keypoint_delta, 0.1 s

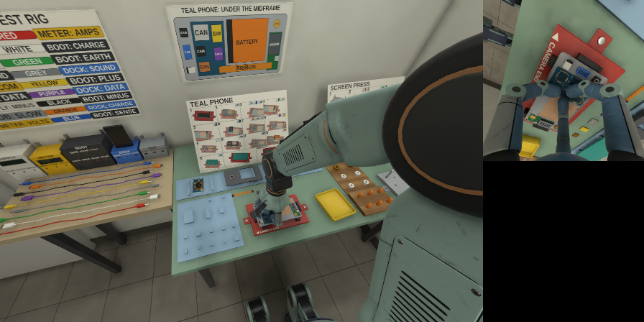R 103 576 301, 2 100 -2, -24 2 97, 12, tips 0 -14 133, 11 6 133, -13 7 133. Base. Head -14 46. Camera 1396, 0 72 70, 100 0 0

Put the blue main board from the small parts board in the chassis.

R500501500501500495498500507t500496500i504502500m496502500 E500500
